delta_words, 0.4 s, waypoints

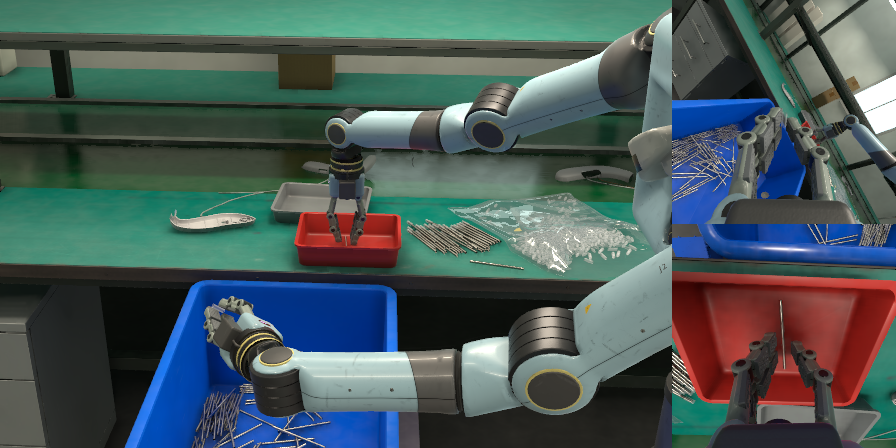R 23 789 1585, 0 100 0, -100 0 -2, 18. L -158 653 1072, -41 12 90, 51 -79 34, 6. Camera 822, 0 43 90, 100 0 0

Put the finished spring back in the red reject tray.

R right 1 up 45 tipaway 0 L up 45 tipaway 0 close 6
